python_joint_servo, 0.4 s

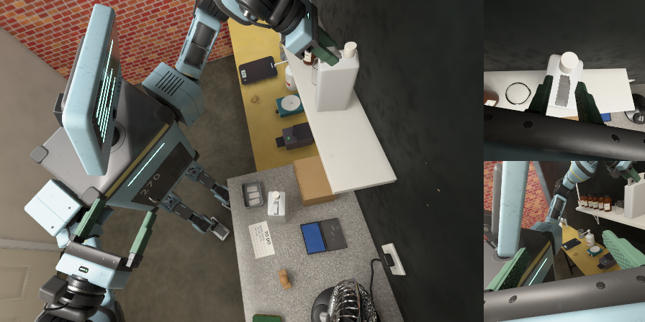R joints 93 28 -22 101 -43 77 -18, 344 -90 565, -37 92 -9, 93 37 -5, 110. L joints -2 130 48 89 -85 88 54, 493 442 544, 57 34 -74, 51 -86 0, 34. Torso joints 483. Camera 663 22 954, -41 22 -89, 79 58 -22
right.servo_j([1.615, 0.493, -0.390, 1.767, -0.758, 1.339, -0.318])
right.gripper.move(0.110)
left.servo_j([-0.029, 2.275, 0.840, 1.549, -1.480, 1.532, 0.950])
left.gripper.move(0.034)
torso.move(0.483)

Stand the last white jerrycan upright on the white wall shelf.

left.servo_j([-0.006, 2.279, 0.845, 1.566, -1.467, 1.553, 0.961])
left.gripper.move(0.042)
